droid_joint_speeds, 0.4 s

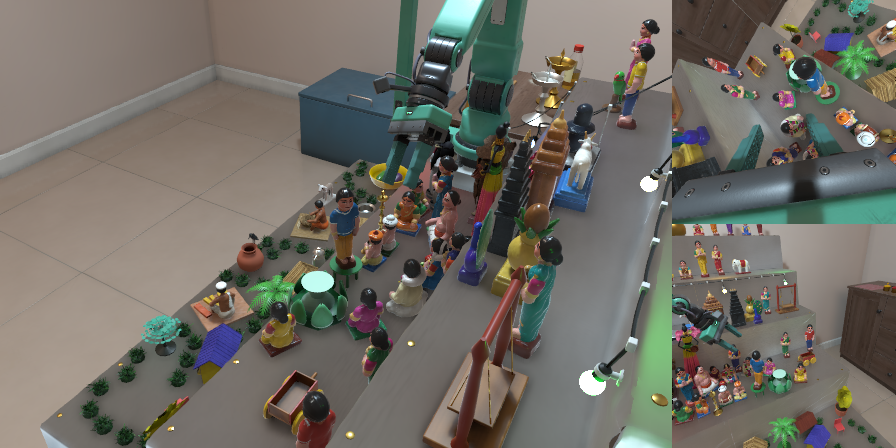R joints 0 1 123 17 -141, 472 1 226, 63 0 -78, -49 -77 -40, 60. Camera 1227 327 701, -70 -42 -57, -52 86 1

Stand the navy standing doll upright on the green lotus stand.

[-0.28, 0.30, -0.45, 0.80, 1.02, 0.45]
